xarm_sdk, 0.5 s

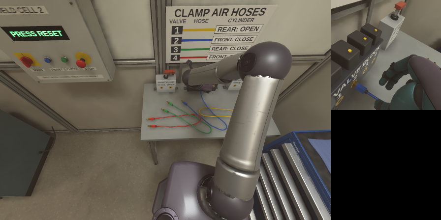R 619 99 112, 30 8 -95, 43 -90 6, 24, tips 15 27 124, 24 67 125, 6 67 125, -9 40 66, -21 39 59. Base. Camera 10 171 762, 52 13 -84, 25 -97 0
arm.set_servo_cartesian([619.1, 99.4, 111.7, 176.5, -17.7, 26.3])
arm.set_gripper_position(215)
arm.move_thumb(15.5, 27.2, 124.0)
arm.move_index(23.5, 66.5, 125.0)
arm.move_middle(6.4, 66.5, 125.0)
arm.move_ring(-9.5, 40.4, 65.9)
arm.move_little(-21.3, 39.3, 59.4)
base.move(0.0, 0.0, 0.0)

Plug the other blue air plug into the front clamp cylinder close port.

arm.set_servo_cartesian([522.0, 144.1, 74.3, 164.9, -19.7, 57.0])
arm.set_gripper_position(216)
arm.move_thumb(14.7, 26.9, 124.0)
arm.move_index(24.1, 66.2, 125.0)
arm.move_middle(6.3, 67.1, 125.1)
arm.move_ring(-9.5, 40.3, 65.5)
arm.move_little(-21.4, 38.9, 59.4)
base.move(0.2, 0.0, 0.0)
